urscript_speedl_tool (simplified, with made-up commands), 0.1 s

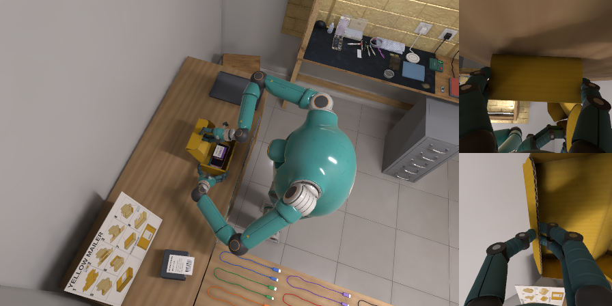R -95 1319 806, -86 44 27, 41 90 -16, 0, tips 0 -6 143, 12 7 146, -12 8 146. L -32 1468 675, 26 54 80, -95 0 31, 126, tips 0 79 143, 12 -76 145, -12 -77 144. Base. Camera 1510, 3 88 47, 100 -4 0

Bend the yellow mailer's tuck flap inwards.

right: speedl(in_tool([-0.001, 0.019, 0.046, 0.07, 0.04, -0.04]), a=5)
right: rq_move(255)
right: set_thumb([0.000, 0.000, 0.000])
right: set_index([0.000, 0.000, 0.000])
right: set_middle([0.000, 0.000, 0.000])
left: speedl(in_tool([0.000, 0.000, 0.000, 0.00, 0.00, 0.00]), a=5)
left: rq_move(5)
left: set_thumb([0.000, 0.032, -0.010])
left: set_index([0.000, -0.019, -0.010])
left: set_middle([0.000, -0.020, -0.010])
set_base([0.000, 0.000, 0.00])
